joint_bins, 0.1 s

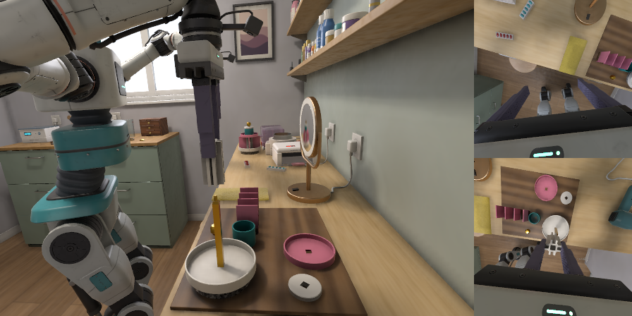R joints 114 95 -92 109 -84 111 -140, 320 -497 270, 1 1 -100, -41 -91 -1, 37. L joints 124 6 -110 83 -54 81 -112, 440 -12 291, 0 0 -100, 0 -100 0, 128. Torso joints 376. Base. Camera 228 -921 361, 30 92 -25, 94 -33 -5

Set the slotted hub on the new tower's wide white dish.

126 130 127 129 126 125 126 63 128 128 128 128 128 128 128 255 128 128 128 128
